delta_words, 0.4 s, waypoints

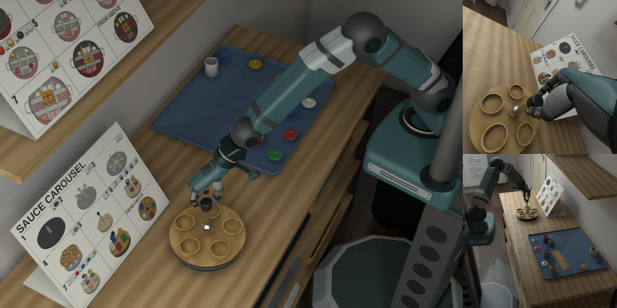R -63 1300 1055, 0 100 0, -95 0 -32, 14, tips 15 26 124, 15 66 125, 7 44 63. Base. Camera 1473, 0 73 69, 100 0 0

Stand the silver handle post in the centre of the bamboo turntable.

R down 1 near 1 tipaway 0 open 6t499495500i501505500m500500503 B500500500
